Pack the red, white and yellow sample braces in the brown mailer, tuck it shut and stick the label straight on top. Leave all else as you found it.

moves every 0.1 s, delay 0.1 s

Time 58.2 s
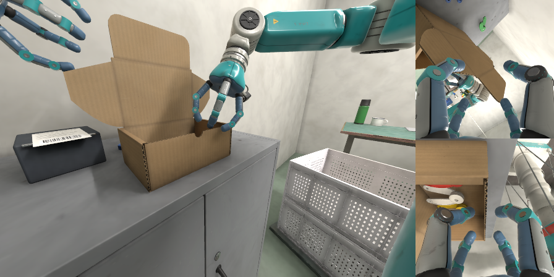C517 R500516326464587465507465407042t500472623i528500623m500528623r472500623e591468337 L439478324565542564430500571072t500542623i544500623m500456623r456500623e386475222 E460517

R500519499500501500500t500505500i496500500m500495500r505500500 L517496515500500501500t500496499i495500499m500505499r505500499
R501516499t500505500i496500500m500495500r505500500 L516496516t500485496i479500494m500521494r521500494
R501509500t500505500i496500500m500494500r505500500 L515497514t500496500i495500500m500505500r505500500
Rt500505500i496500500m500494500r505500500 L513498512t500488497i483500496m500517496r517500496
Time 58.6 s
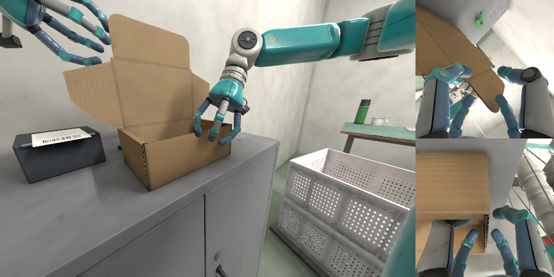C517 R500524326464587465506465407031t500478623i524500623m500523623r478500623e591471338 L446477331565543563430500572045t500530621i529500621m500471621r471500621e392473229 E460517

R500499499t500505500i496500500m500494500r505500500 L510500506498499497500t500503502i505500503m500495503r495500503
Rt500505500i496500500m500494500r505500500 L507502501496497495500i505500502m500495502r495500502
Rt500505500i496500500m500494500r505500500 L505504499495496495500
Rt500505500i496500500m500494500r505500500 L504503499495496495500
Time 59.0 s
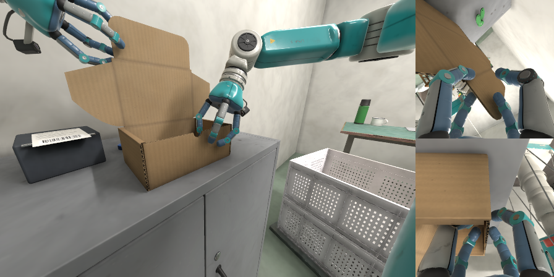C517 R500525326464587465506465407018t500484623i520500623m500516624r483500623e591471338 L450478334565542563428506569046t500530623i529500623m500471623r471500623e395472233 E460517

Rt500505500i495500500m500494499r505500500 L503501499496498497500
Rt500505500i495500500m500494499r506500500
Rt500505500i495500500m500494500r506500500 L501499499500500500500
Rt500505500i495500500m500499500r506500500 L501498499502501501500
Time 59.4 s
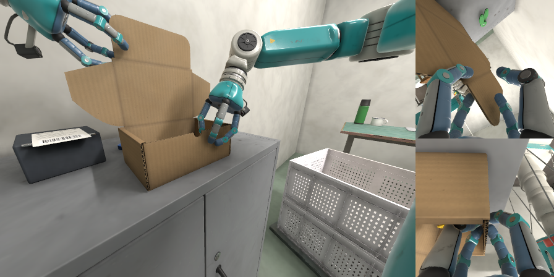C517 R500525326464587465506465407007t500490623i515500623m500511624r489500624e591471338 L451479333565543563427512567049t500531623i531500623m500469623r469500623e395472233 E460517

R501501500t500500499i495500500m500500499r506500499 L501495501509505508500
R501503499t500499499i495500500r501500499 L502492503516510516500
Rt500507497i493500496m500489495r510500495 L503490504522515522500
Rt500519489i477500484m500473482r526500481 L504489503527518526500
